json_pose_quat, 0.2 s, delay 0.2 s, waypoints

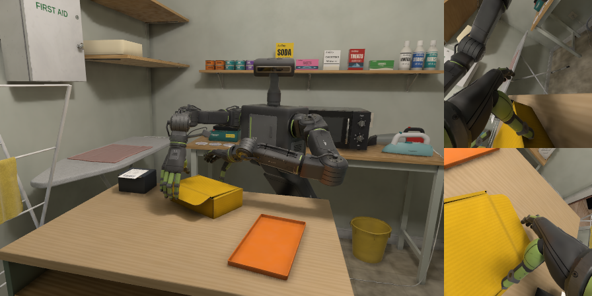R 584 27 82, -25 -16 -95, 79 53 -30, 96, tips 15 -29 113, 22 119 115, 4 122 114, -13 123 111, -29 118 91. L 391 -9 82, 24 -49 -84, 39 84 -38, 96, tips 14 26 115, 21 -119 116, 4 -119 117, -13 -120 113, -28 -115 94. Base. Camera 1188 862 445, -68 -70 -21, -72 69 1
{"right": {"position": [0.584, 0.027, 0.082], "rotation": [0.075, -0.465, -0.872, 0.133], "gripper": 0.096, "thumb": [0.015, -0.029, 0.113], "index": [0.022, 0.119, 0.115], "middle": [0.004, 0.122, 0.114], "ring": [-0.013, 0.123, 0.111], "little": [-0.029, 0.118, 0.091]}, "left": {"position": [0.391, -0.009, 0.082], "rotation": [0.168, 0.168, 0.944, -0.231], "gripper": 0.096, "thumb": [0.014, 0.026, 0.115], "index": [0.021, -0.119, 0.116], "middle": [0.004, -0.119, 0.117], "ring": [-0.013, -0.120, 0.113], "little": [-0.028, -0.115, 0.094]}, "base": [0.000, 0.000, 0.000]}

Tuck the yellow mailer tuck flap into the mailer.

{"right": {"position": [0.603, 0.025, 0.109], "rotation": [0.053, -0.446, -0.887, 0.102], "index": [0.022, 0.121, 0.114], "ring": [-0.013, 0.122, 0.112], "little": [-0.028, 0.119, 0.090]}, "left": {"position": [0.391, -0.010, 0.083], "rotation": [0.168, 0.169, 0.943, -0.231], "thumb": [0.012, 0.027, 0.115], "little": [-0.028, -0.116, 0.094]}}
